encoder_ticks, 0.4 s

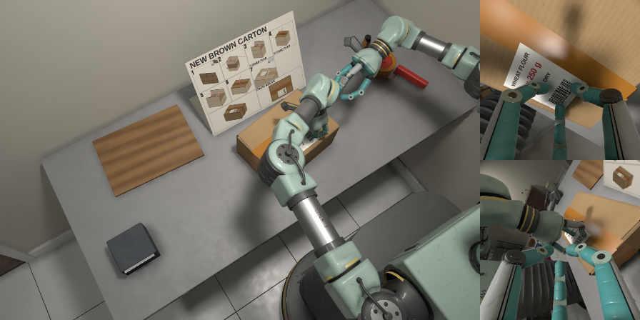R joints 82 40 -88 61 -56 93 -118, 572 -150 275, -16 89 -42, 7 -41 -91, 23, tips 0 -20 146, 17 10 147, -17 10 147. L joints 92 1 -106 68 -109 91 19, 552 -38 150, 0 0 -100, 94 -34 0, 38, tips 0 27 147, 24 -14 146, -23 -13 147. Torso joints 422. Base. Camera 170 452 1252, 34 -21 -92, -52 -85 0
2981,2508,1051,2748,1411,3102,703,23,0,-20,146,17,10,147,-17,10,147,3098,2065,841,2824,809,3079,2262,38,0,27,147,24,-14,146,-23,-13,147,422,0,0,2048

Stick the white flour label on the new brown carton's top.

2989,2513,1050,2743,1408,3116,698,36,0,-27,146,24,14,147,-23,13,147,3172,2123,857,2904,834,3125,2255,51,0,35,147,30,-17,147,-30,-17,146,422,0,0,2048
